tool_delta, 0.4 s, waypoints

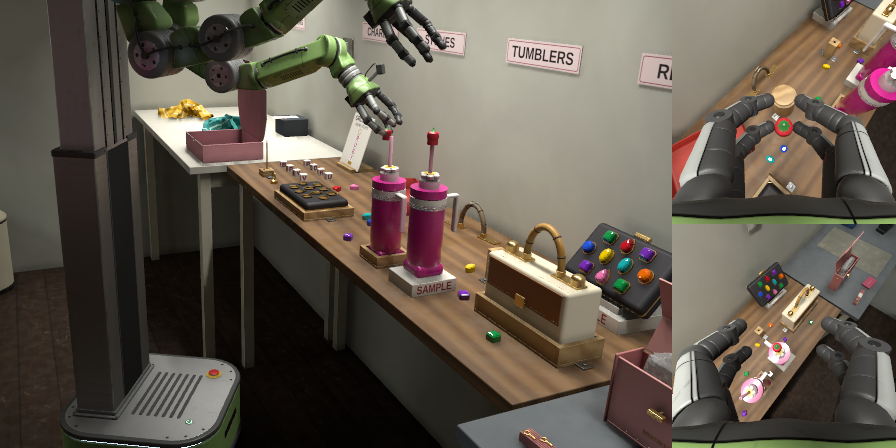R 175 101 1355, 63 71 -31, -44 0 -90, 82, tips 19 -49 147, 18 49 147, -18 49 147, -18 -49 147. L 149 318 1748, 64 69 -34, -47 0 -88, 21, tips 18 19 147, 18 -19 146, -18 -19 147, -18 19 147. Base. Camera 593, 1 32 95, 100 -3 0

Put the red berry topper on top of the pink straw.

R500500500500500500500t500499500i500500500m500501500r500499500 L592624510465500531499t500500500i500500500m500503500r500497499 B500500500
